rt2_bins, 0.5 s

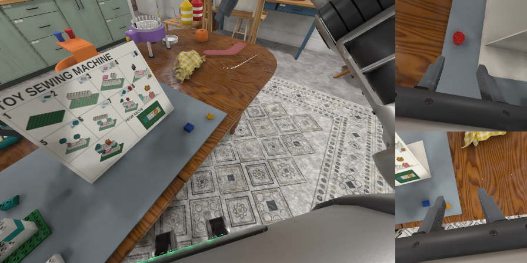R 652 -237 352, 31 29 -90, 67 -74 0, 54. L 527 447 122, 36 -42 -83, -76 -64 0, 54. Base. Head -14 52. Camera 113 -18 484, 60 -15 -79, -24 -97 0

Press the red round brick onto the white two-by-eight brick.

0 128 129 128 128 128 128 130 127 129 128 128 128 128 130 128 128 117 128 128
